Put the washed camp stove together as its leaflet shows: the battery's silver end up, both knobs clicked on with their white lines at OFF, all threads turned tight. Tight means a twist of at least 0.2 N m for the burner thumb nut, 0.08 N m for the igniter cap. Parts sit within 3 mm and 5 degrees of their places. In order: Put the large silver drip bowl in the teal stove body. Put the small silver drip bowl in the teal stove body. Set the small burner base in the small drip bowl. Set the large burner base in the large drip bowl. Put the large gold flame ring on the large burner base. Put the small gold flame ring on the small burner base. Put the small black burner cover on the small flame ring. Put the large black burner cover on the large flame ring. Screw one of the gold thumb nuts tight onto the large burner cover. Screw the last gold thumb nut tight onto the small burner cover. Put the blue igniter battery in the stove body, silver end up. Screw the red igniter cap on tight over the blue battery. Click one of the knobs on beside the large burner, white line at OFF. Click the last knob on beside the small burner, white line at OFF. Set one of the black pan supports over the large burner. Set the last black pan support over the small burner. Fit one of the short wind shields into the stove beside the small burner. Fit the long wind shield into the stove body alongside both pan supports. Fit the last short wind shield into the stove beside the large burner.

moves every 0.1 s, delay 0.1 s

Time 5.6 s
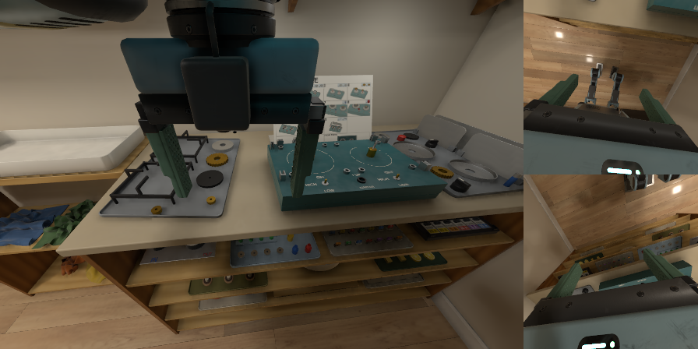C538 R596529276501600501400501499110e629495209 L494534284501600500600499502110e420502279 E500537

hold
R500497500e504502503 L500497500e502504504
R500491499e509503507 L500491499e505508510
R500484499e510497508 L501484499501500500500e508506512
R500478500501500500500e507490507 L501477499e510500510
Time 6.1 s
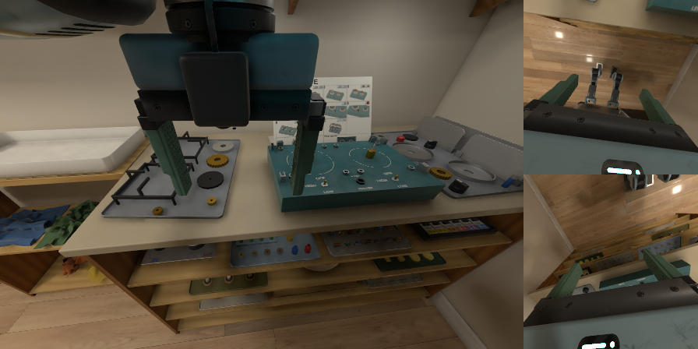C538 R596529276500600501400500499110e630498211 L494534285501600500600499502110e421506282 E500537

R500472499e504485506 L500472499e511495507
R500475499e502483504 L500476499e508492504
R500478500e501482502 L500478500e505488501
R500480500e501482501 L500480500e503486499
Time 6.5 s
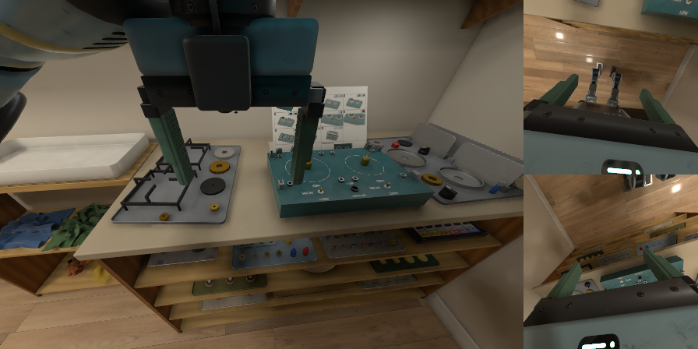C538 R596527279501600502400501499110e632502216 L494532287501600501600499502110e425514288 E500537

R500482500e501482501 L500482500e501484498
R500482500e501481500 L500482500e500482497
R500481500e501480500 L500481500e500481496
R500484501e501480501 L500484501e499482496
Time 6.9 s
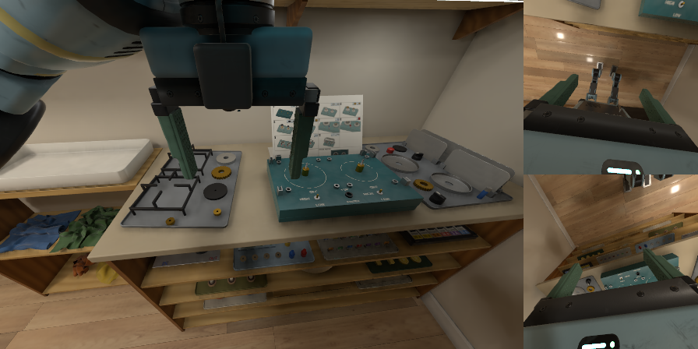C538 R596528282500600502400500499110e633503220 L494533291501600501600499502110e426516290 E500537

R500491502499500500500e502483502 L500492502e497487497
R500499502e502493503 L500499502499500500500
hold
L500501500
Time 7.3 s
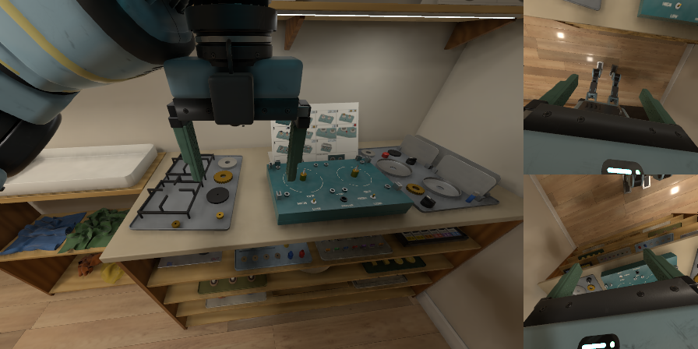C538 R596533286501600500400501499110e633504224 L494538295501600500600499502110e425518293 E500537

hold
hold
L487504500e483495495
L473509501e465491489
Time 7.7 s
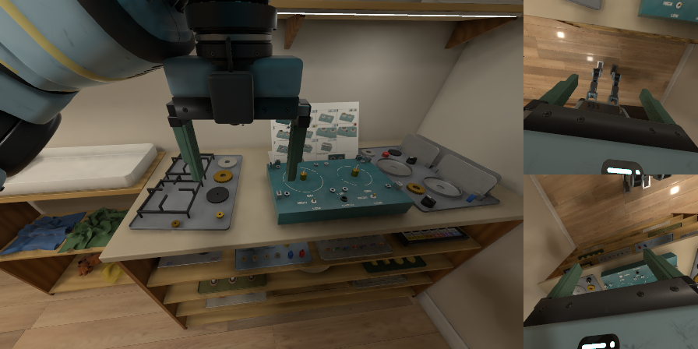C538 R596532286500600501400500499110e633504224 L493538295500600500600500502110e425518293 E500537

L461513501e454490483
L454516501e448491477
L450517501e446492471
L450517500e449499471
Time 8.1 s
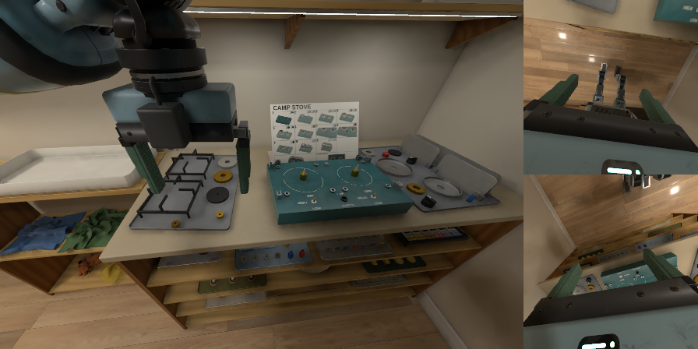C538 R596532286500600501400500499110e633504224 L476544295501600501600499502110e407515285 E500537

L451517500e455511476
L451517501e459519478
L451518501e460522476
L451517501e462522473
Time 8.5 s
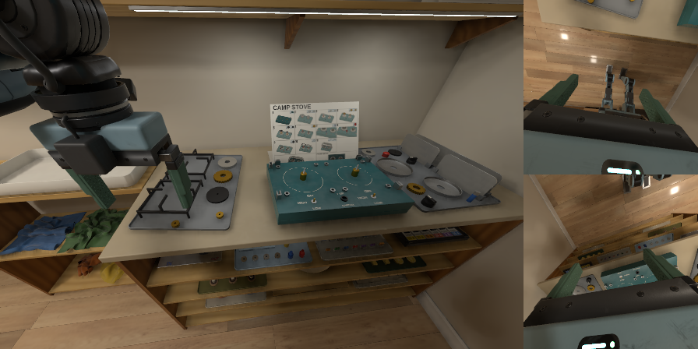C538 R596532286500600501400500499110e633504224 L454552295501600501600499502110e386518273 E500537

L451517501
L451518500
L452518501
L454517501500500501500
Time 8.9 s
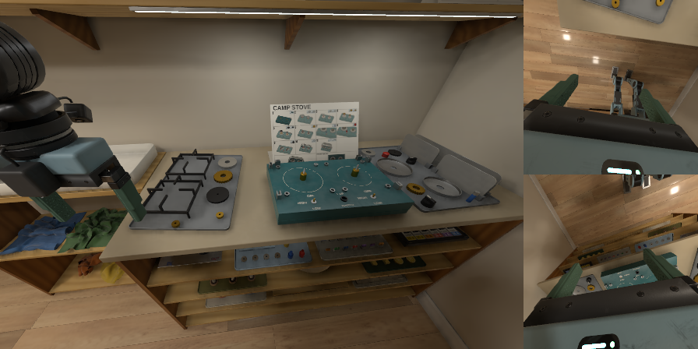C538 R596532286500600501400500499110e633504224 L432560295501600501600499502110e370529261 E500537

L463513501
R500500500 L474509500
L487504500
hold
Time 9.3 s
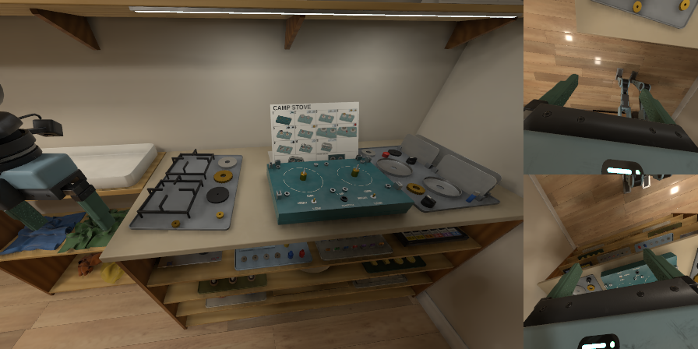C538 R596532286500600501400500499110e633504224 L417566295500600500600500502110e362537249 E500537

hold
hold
hold
B500499501
B501496503
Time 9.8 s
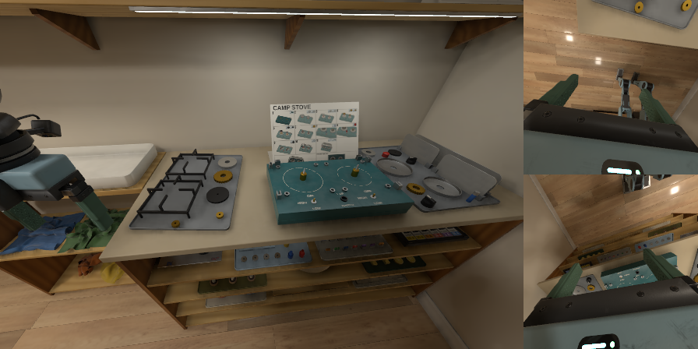C538 R596532286501600501400501499110e633504224 L417566295500600500600500502110e362537249 E500537

B501493505
B501491507
B502488508
B502485510
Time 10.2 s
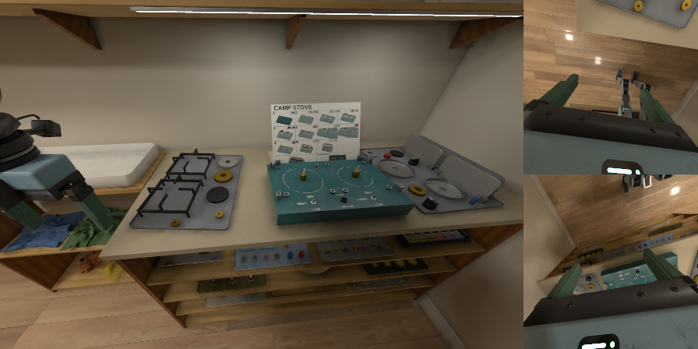C538 R596532286501600501400501499110e633504224 L417566295500600500600500502110e361537249 E500537

B503483512
B503481514
B504479516
B504476518
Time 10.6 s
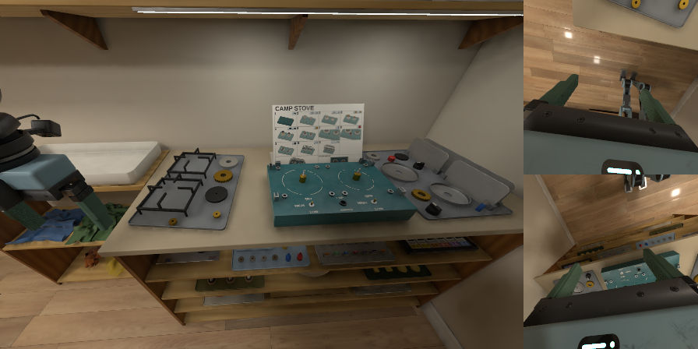C538 R596532286501600501400501499110e632504223 L417566295500600500600500502110e361537249 E500537

B504474519
B504472520
B505471521
B505469523
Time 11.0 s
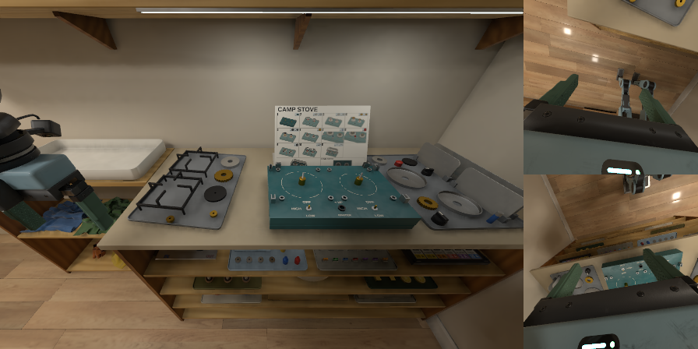C538 R596532286501600501400501499110e632504223 L417566295500600501600500502110e361537250 E500537

B506467524
B506466525
B506465525
B506464526
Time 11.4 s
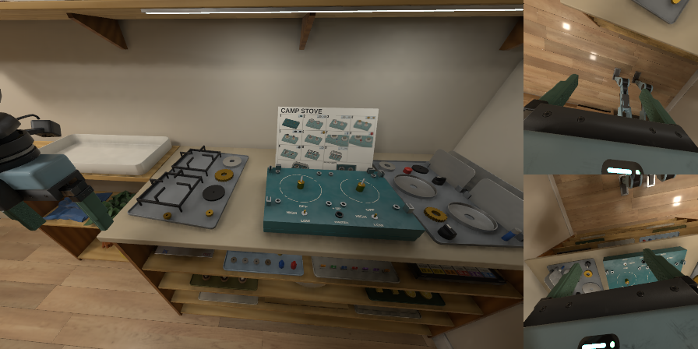C538 R596532286501600501400501499110e631504223 L417566295500600501600500502110e360537250 E500537

B507463527
B507461529
B507461529
B506461528
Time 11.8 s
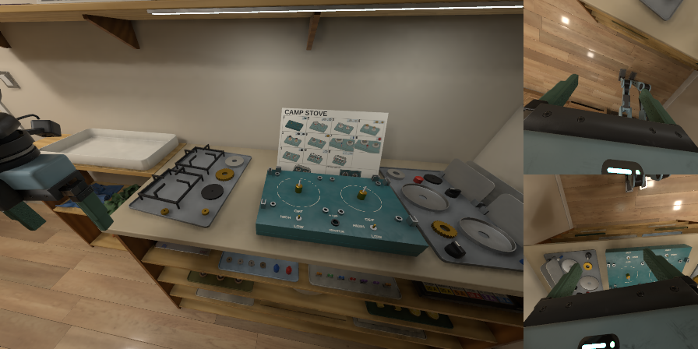C538 R596532286501600501400501499110e631504222 L417566295500600500600500502110e360537250 E500537

B506461528
B507461529
B507461529
B507462528
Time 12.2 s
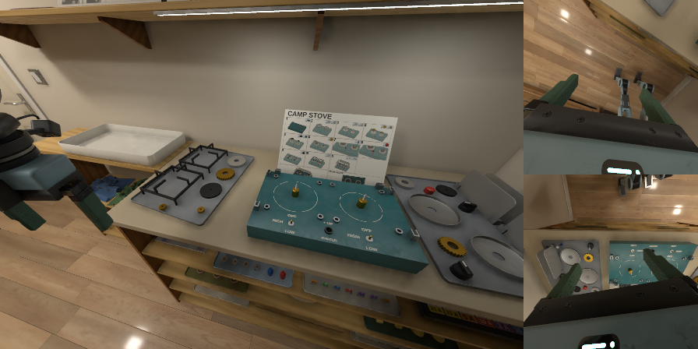C538 R596532286501600501400501499110e631504223 L417565295500600501600500502110e360537250 E500537

B507462527
B506463527
B506463527
B506464526
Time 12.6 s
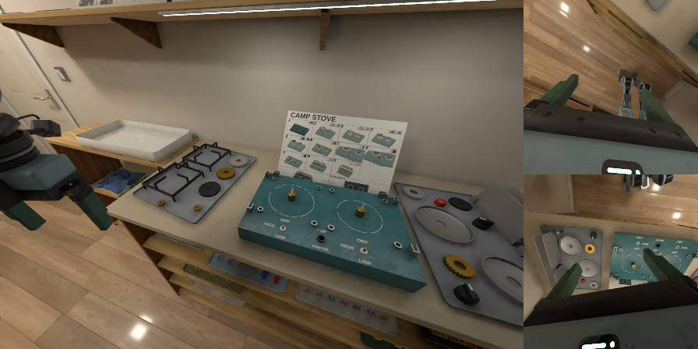C538 R596532286501600501400501499110e632504223 L417566295500600501600500502110e360537250 E500537

B506466525
B506468524
B505469523
B505471521
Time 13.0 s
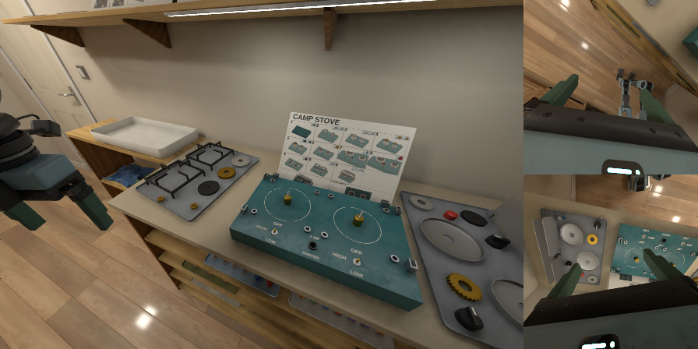C538 R596532286500600501400500499110e632504223 L417565295500600501600500502110e360537250 E500537

B505472520
B504475518
B503477517
B503479516
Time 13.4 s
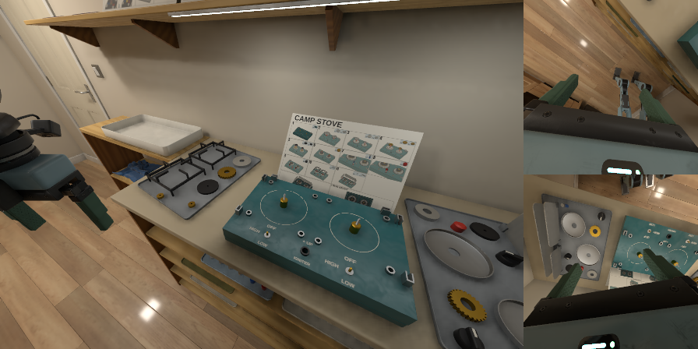C538 R596532286500600501400500499110e632504223 L417565295500600500600500502110e361537249 E500537

B503481514
B503483512
B503486510
B502489508
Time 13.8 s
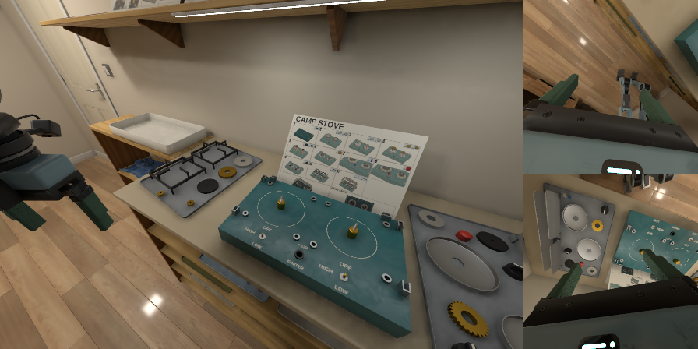C538 R596532286500600501400500499110e632504224 L417565295500600500600500502110e361537249 E500537

B501491506
B501494505
B500497503
hold
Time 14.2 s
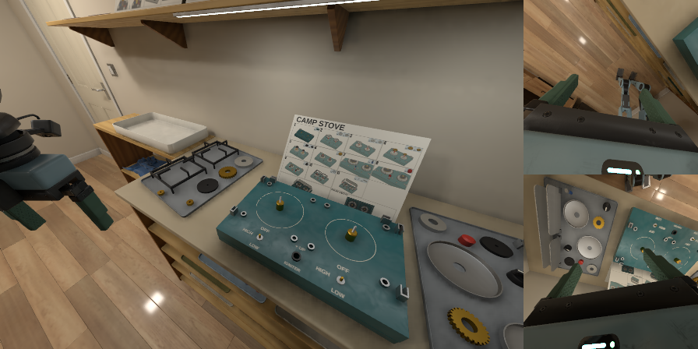C538 R596532286500600501400500499110e633504224 L417565295500600501600500502110e362537249 E500537

hold
hold
hold
hold
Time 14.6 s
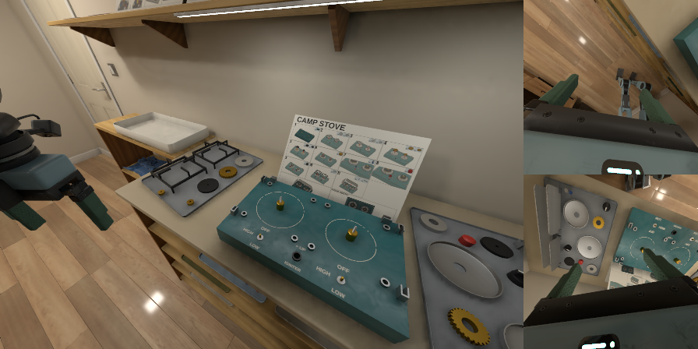C538 R596532286501600501400501499110e633504224 L417566295500600500600500502110e362537249 E500537

E495501
E474506
E442513
E409520
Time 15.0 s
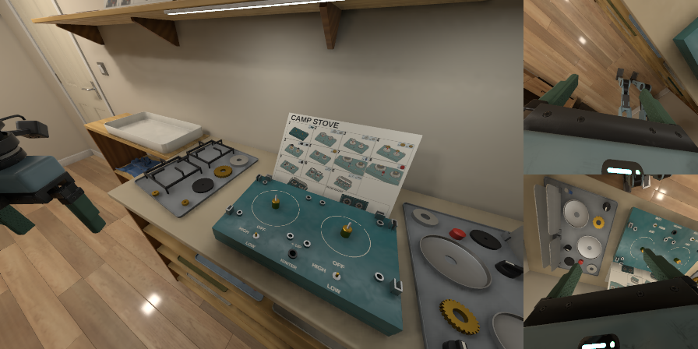C539 R593532292500600501400501493110e633504232 L413565291500600500600500508110e361537241 E497538

E388524
E384525
E398522
E429515
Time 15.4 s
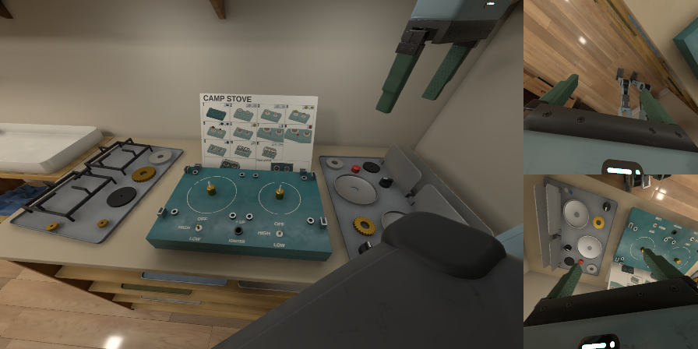C545 R554530327500600501414500449110e617502292 L395563246500600500586500552110e370535178 E470544

hold
hold
hold
hold
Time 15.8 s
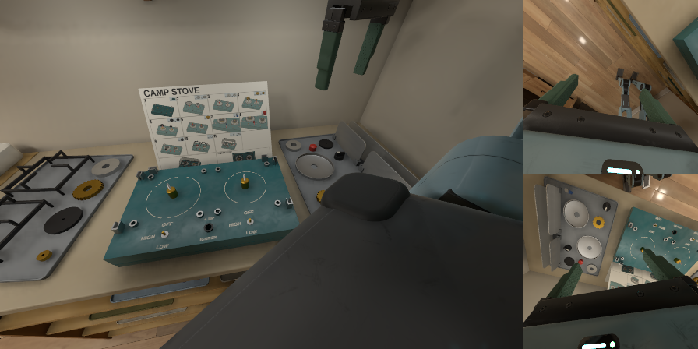C547 R535529335500600501424500435110e604501312 L393562226500600500575500566110e381534155 E460546

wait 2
R502501500
R510509499
R520519498
R531527497e527539501
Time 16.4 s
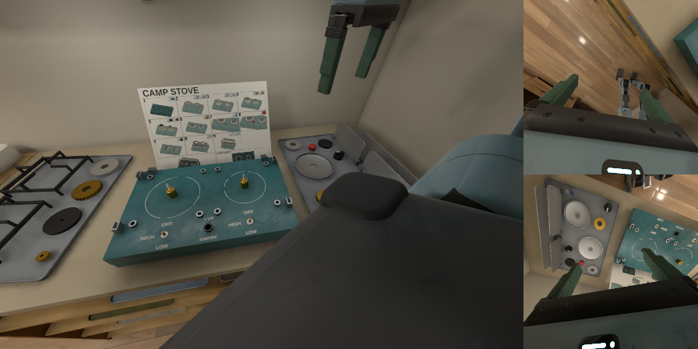C547 R538532335500600501425501434110e606503313 L393562226500600500575500567110e382534155 E459546

R536531496e528552503
R528525496e519546504
R518518498e512528499
R514514498e512515492
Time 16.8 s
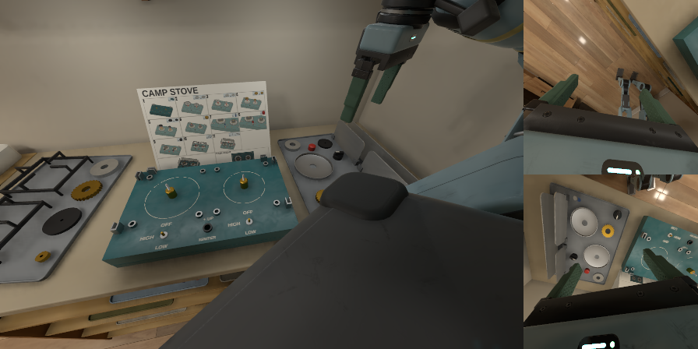C547 R550544334499600501425500434110e615523315 L393562226500600500575500567110e381534155 E459546

R514513497e512511489
R515513498e513507485
R518516498e518495471
R522521497e522484456
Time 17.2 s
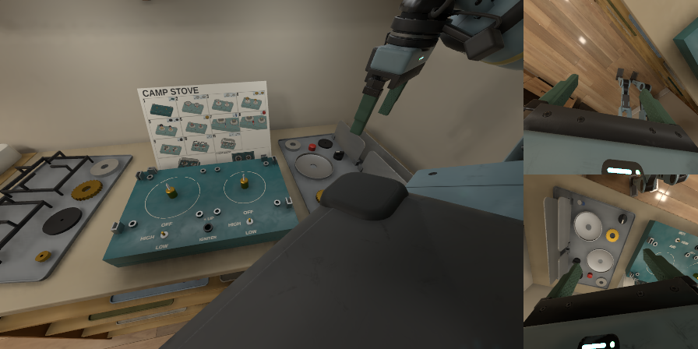C547 R557549333500600501425500434110e621529310 L393562226500600500575500567110e381534155 E459546

R525524496500501500460e521484451
R525529502500505501460e515491460
R522536511500510501460e509497473
R515540522500515500460
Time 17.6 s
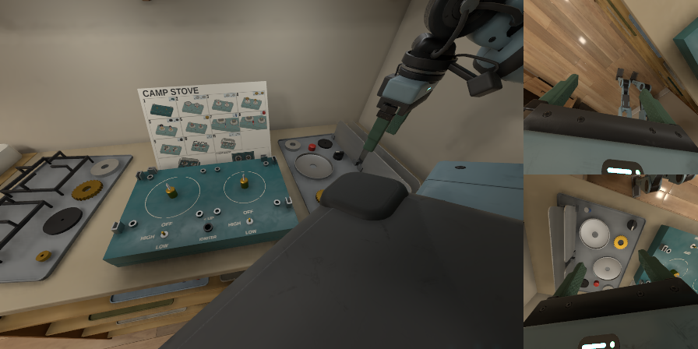C547 R567562334499600501422500438087e629524292 L393562226500600501575500567110e381534155 E459546

R505540531499520499460
R499538536499523500460
R498539537500525500472
R498539536501525500500
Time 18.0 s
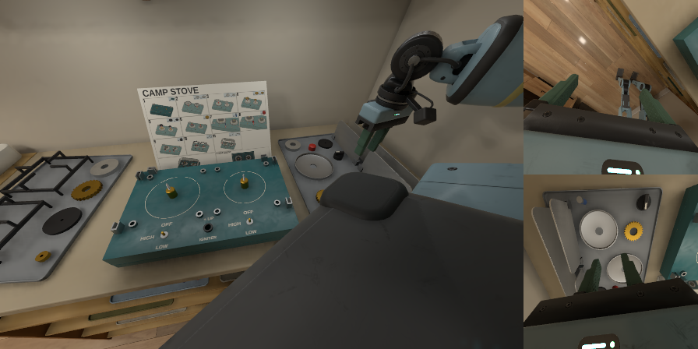C547 R570579347500600500407500465030e629524294 L393562226500600500575500567110e381534155 E459546

R498538536501524500500
R497538537500524500500
R497538537500524500500
R497533531500521500500
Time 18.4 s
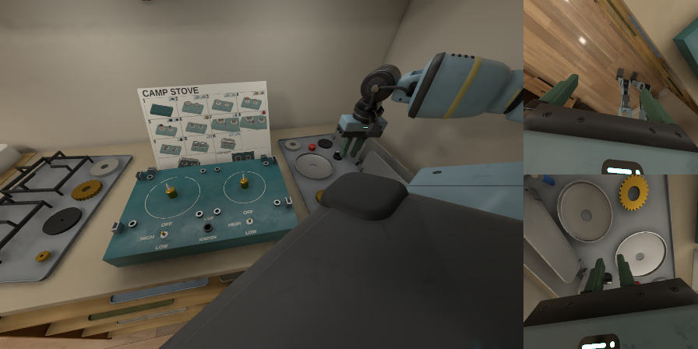C547 R569596363500600500400500500023e624530307 L393562226500600500575500567110e381534155 E459546

R498525523500516500500
R499514514501509500500
R499505505
hold
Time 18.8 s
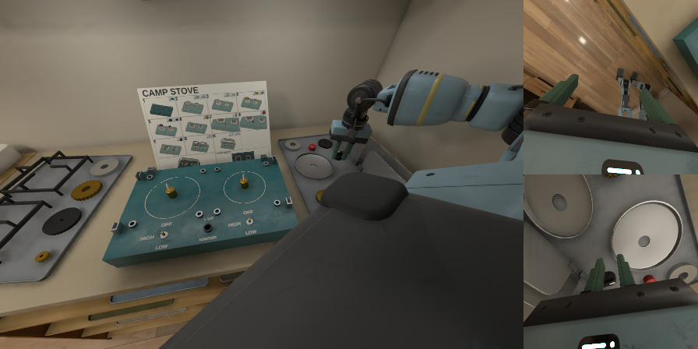C547 R568606371500600500402500520023e620537314 L393562226500600500575500567110e381534155 E459546

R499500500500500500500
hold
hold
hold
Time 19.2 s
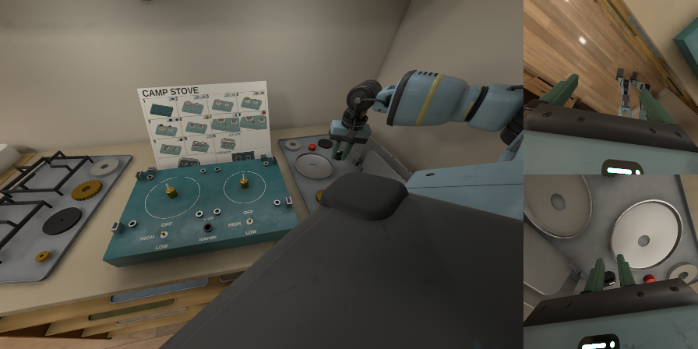C547 R568606371500600500402500520023e619537314 L393562226500600500575500567110e381534155 E459546

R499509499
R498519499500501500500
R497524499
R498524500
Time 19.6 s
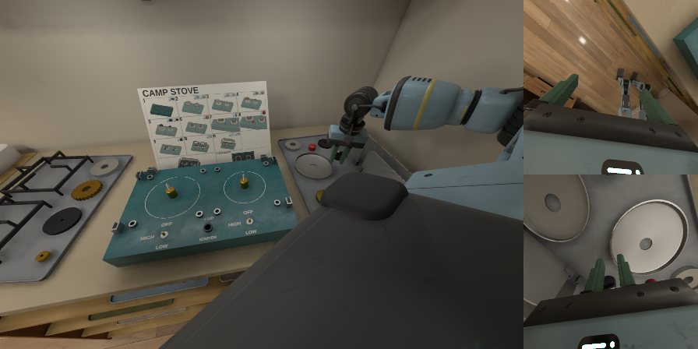C547 R567611371500600500402500521023e619538315 L393562226500600500575500567110e381534155 E459546

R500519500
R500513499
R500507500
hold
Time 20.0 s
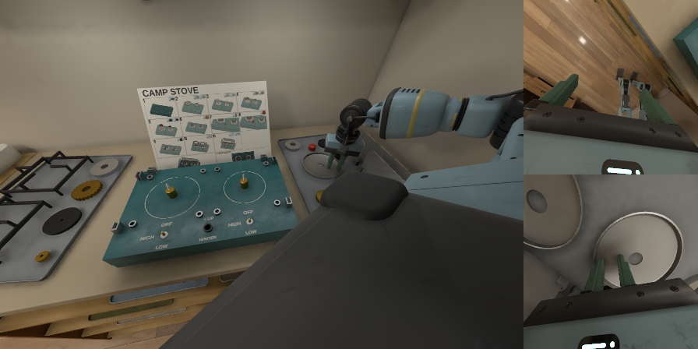C547 R567619371500600500402500521023e618540317 L393562226500600500575500567110e381534155 E459546

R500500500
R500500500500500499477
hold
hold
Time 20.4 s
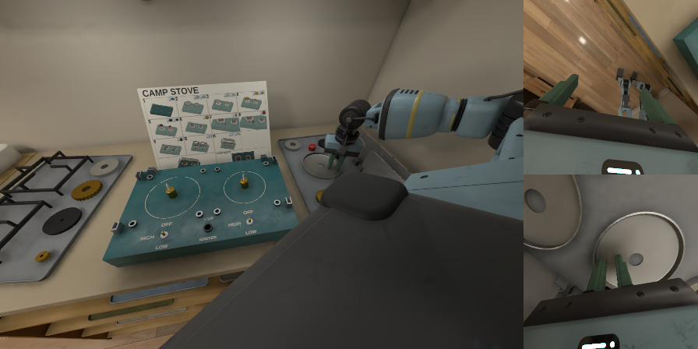C547 R567619371500600500402500521011e618540317 L393562226500600500575500567110e381534155 E459546

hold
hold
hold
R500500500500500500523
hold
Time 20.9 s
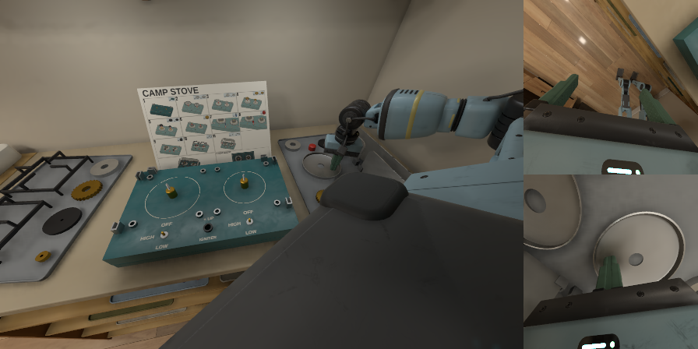C547 R567619371501600500402500521000e618540317 L393562226500600500575500567110e381534155 E459546

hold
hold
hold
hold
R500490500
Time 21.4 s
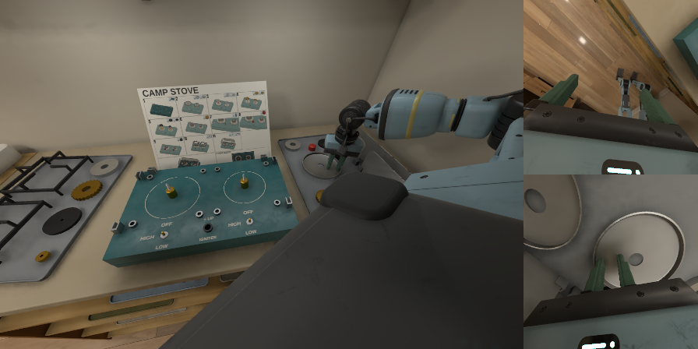C547 R567619371501600500402500521023e618540317 L393562226500600500575500567110e381534155 E459546

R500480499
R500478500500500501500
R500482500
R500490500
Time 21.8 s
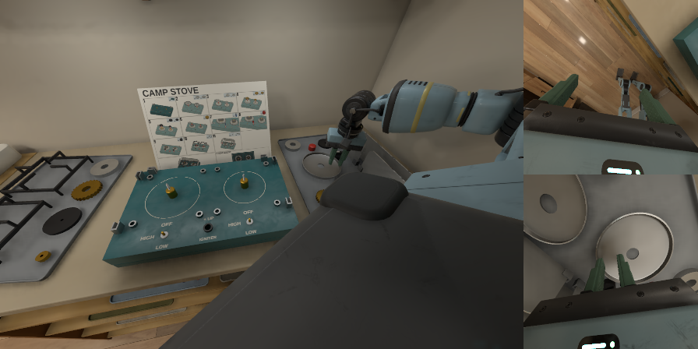C547 R567611371500600500402500521023e619538316 L393562226500600500575500567110e381534155 E459546

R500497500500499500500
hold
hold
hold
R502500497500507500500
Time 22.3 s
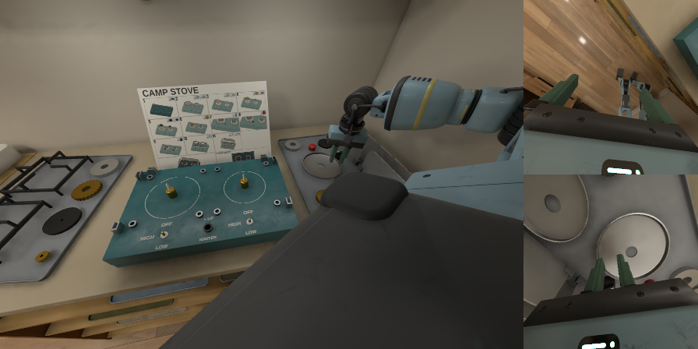C547 R567610371500600500402500520023e619537315 L393562226500600500575500567110e381534155 E459546

R505501493500514500500e504497494
R508501490500519500500
R509500489499522500500
R508500490499519500500
